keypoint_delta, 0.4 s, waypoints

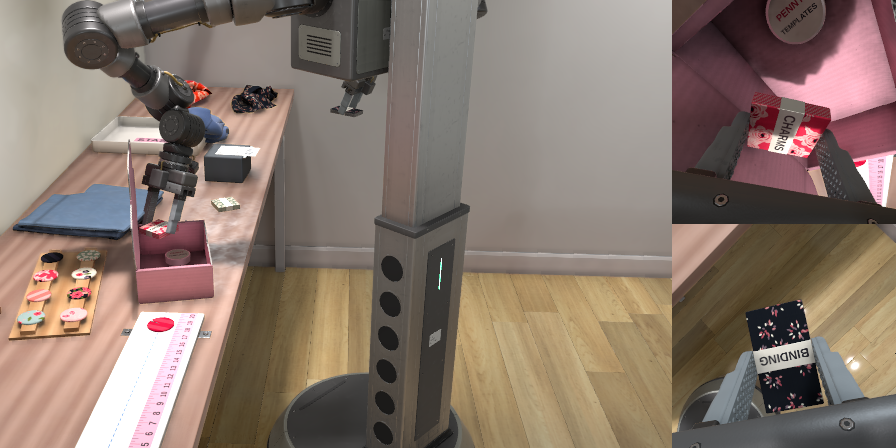R 49 657 2371, -34 91 22, 54 0 84, 49. L -360 694 1563, -22 91 -35, 84 0 -55, 58. Base. Camera 809, 1 40 92, 100 -2 0

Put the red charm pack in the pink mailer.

R500500500503500504498500496 L502564499496501504503500498 B500500500
